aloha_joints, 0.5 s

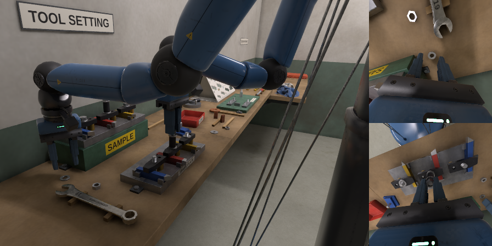R joints -43 8 101 0 -109 51, 371 55 121, 0 0 -100, 13 99 0, 18. L joints 6 25 65 0 -90 -36, 583 265 56, 0 0 -100, 51 86 0, 38. Torso joints 826. Base. Camera 50 645 375, 41 -85 -33, -90 -44 3
[0.101, 0.438, 1.130, 0.005, -1.564, -0.632, 0.41, -0.748, 0.137, 1.765, 0.002, -1.905, 0.881, 0.19, 0.826, 0.000, 0.000, 0.000]

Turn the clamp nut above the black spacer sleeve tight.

[0.101, 0.437, 1.131, 0.005, -1.565, -0.632, 0.41, -0.752, 0.132, 1.772, -0.005, -1.901, 2.039, 0.11, 0.826, 0.000, 0.000, 0.000]
